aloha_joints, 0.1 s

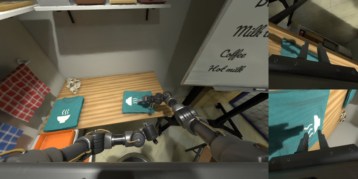R joints 41 6 -28 31 -55 -6 59, 626 -49 82, 27 75 -60, -23 66 72, 27. L joints 25 -3 -87 87 21 -91 87, 374 -89 83, 42 2 -91, -33 93 -14, 26. Torso joints 935. Base. Head 0 49. Camera 128 0 829, 66 0 -75, 0 -100 0
[0.445, -0.049, -1.520, 1.520, 0.366, -1.588, 1.520, 0.24, 0.723, 0.110, -0.480, 0.545, -0.965, -0.110, 1.027, 0.24, 0.935, 0.000, 0.000, 0.000, 0.000, 0.852]

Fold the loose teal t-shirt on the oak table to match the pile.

[0.441, -0.030, -1.490, 1.539, 0.339, -1.587, 1.475, 0.24, 0.716, 0.123, -0.493, 0.596, -0.970, -0.150, 1.029, 0.22, 0.935, 0.000, 0.000, 0.000, 0.000, 0.852]
